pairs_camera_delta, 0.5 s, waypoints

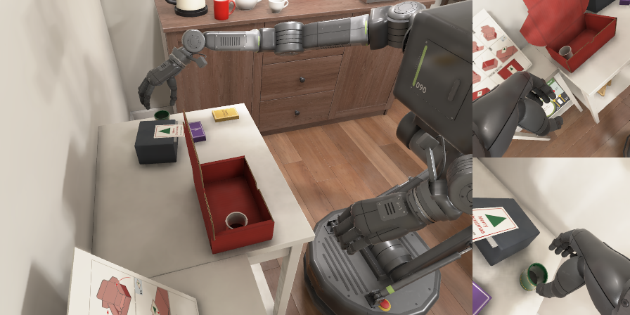R -246 -175 1036, -18 79 58, -84 19 -51, 68, tips 15 5 125, 21 88 126, 4 88 126, -13 89 122, -27 89 109. L 237 145 621, 0 61 80, 100 -1 1, 34, tips 15 -22 125, 21 -72 126, 4 -72 126, -12 -72 122, -27 -74 109. Base. Camera 1444, 0 -73 -68

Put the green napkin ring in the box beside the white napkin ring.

R: position x=+1 y=+45 z=+42 grip=+1 index index_x=+0 index_y=+0 index_z=+0 middle middle_x=+0 middle_y=+0 middle_z=+0 ring ring_x=+0 ring_y=+0 ring_z=+0 little little_x=+0 little_y=+3 little_z=-1 | L: position x=+0 y=+0 z=+0 grip=+1 thumb thumb_x=+0 thumb_y=+0 thumb_z=+0 index index_x=+0 index_y=+0 index_z=+0 ring ring_x=+0 ring_y=+0 ring_z=+0 little little_x=+0 little_y=+0 little_z=+0 | base forward=+0 left=+0 turn_left=+0.0
